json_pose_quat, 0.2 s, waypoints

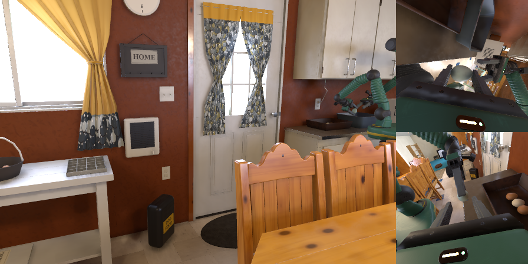R 378 29 1037, -8 91 -41, 100 5 -8, 56. L 378 97 1007, 2 -88 -48, 3 -48 88, 55. Base. Camera -1296 2353 1307, 90 -38 -20, -39 -92 0
{"right": {"position": [0.378, 0.029, 1.037], "rotation": [0.415, -0.597, -0.592, -0.347], "gripper": 0.056}, "left": {"position": [0.378, 0.097, 1.007], "rotation": [0.511, 0.860, 0.020, 0.000], "gripper": 0.055}, "base": [0.000, 0.000, 0.000]}

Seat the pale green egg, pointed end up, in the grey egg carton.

{"right": {"position": [0.378, 0.036, 1.038], "rotation": [0.414, -0.598, -0.594, -0.344]}, "left": {"position": [0.372, 0.099, 1.008], "rotation": [0.516, 0.856, 0.002, -0.002], "gripper": 0.052}, "base": [0.000, -0.001, 0.000]}
